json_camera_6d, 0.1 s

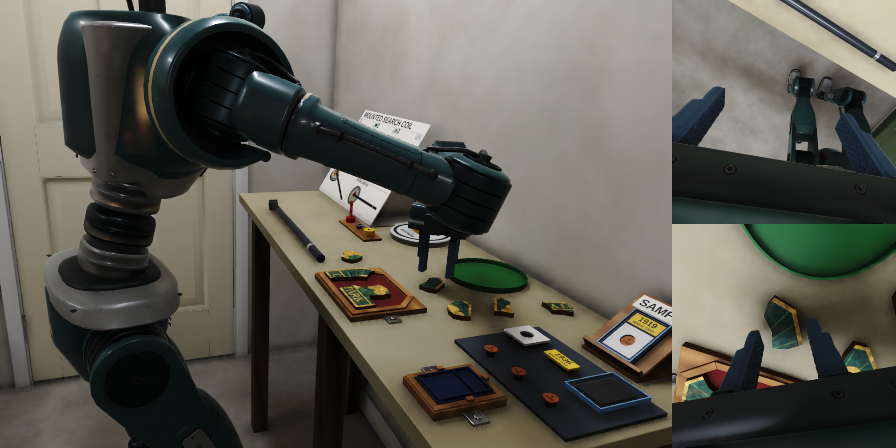R 190 83 981, -4 96 28, 84 19 -50, 43. L -202 -250 1192, -4 95 30, 57 27 -78, 110. Base. Camera 392, 5 -96 -29
{"right": {"position": [0.190, 0.083, 0.981], "rotation": [0.536, -0.218, 0.815, 0.843, 0.189, -0.504], "gripper": 0.043}, "left": {"position": [-0.202, -0.250, 1.192], "rotation": [0.822, -0.136, 0.554, 0.568, 0.270, -0.777], "gripper": 0.110}, "base": [0.000, 0.000, 0.000]}

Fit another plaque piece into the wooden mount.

{"right": {"position": [0.188, 0.088, 0.981], "rotation": [0.533, -0.222, 0.817, 0.845, 0.197, -0.498], "gripper": 0.043}, "left": {"position": [-0.202, -0.250, 1.192], "rotation": [0.822, -0.136, 0.554, 0.568, 0.270, -0.777], "gripper": 0.110}, "base": [0.000, 0.000, 0.000]}
